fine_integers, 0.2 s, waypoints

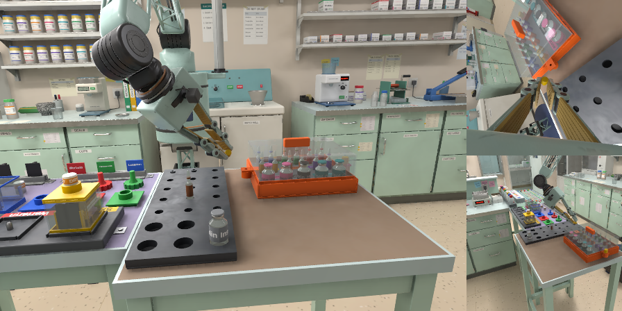R 814 168 100, -43 56 -71, 50 -51 -70, 16. Base. Camera 1572 137 306, -96 8 -29, 9 100 -3
81429,16786,10040,-22190,-8631,2739,1627,0,0,0

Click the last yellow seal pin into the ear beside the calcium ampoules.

82225,18620,10040,-20449,-11791,451,1200,5,-10,-3
